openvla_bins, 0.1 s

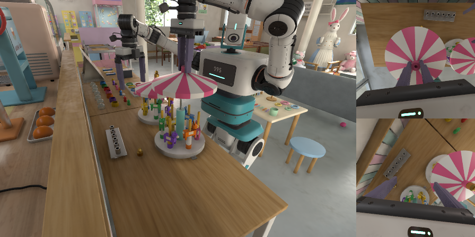R -216 -172 882, -2 87 48, 52 -40 75, 128. L 25 -190 692, -2 88 48, -59 -40 70, 28. Base. Camera 549, 2 -88 -48

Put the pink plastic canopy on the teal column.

128 128 128 128 128 128 255 126 128 139 128 128 128 1 128 128 128
